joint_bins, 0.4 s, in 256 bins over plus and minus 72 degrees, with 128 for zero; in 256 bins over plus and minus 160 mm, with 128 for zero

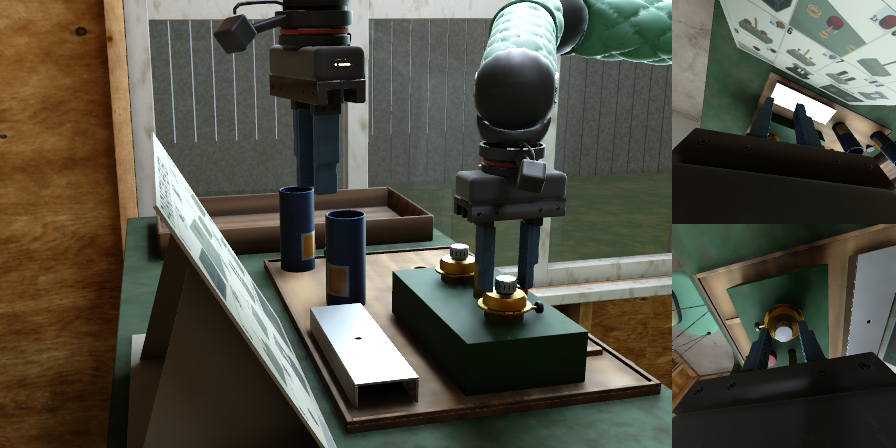R joints 97 -8 -99 81 -82 81 -28, 670 364 114, 0 0 -100, 90 43 0, 38. L joints 111 58 -107 84 101 -91 -118, 852 512 251, 0 0 -100, 61 -79 0, 29. Torso joints 614. Camera 690 1215 388, 19 -95 -24, -98 -20 -1

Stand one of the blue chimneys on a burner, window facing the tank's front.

132 128 132 129 131 132 129 87 128 128 128 128 128 128 128 68 128
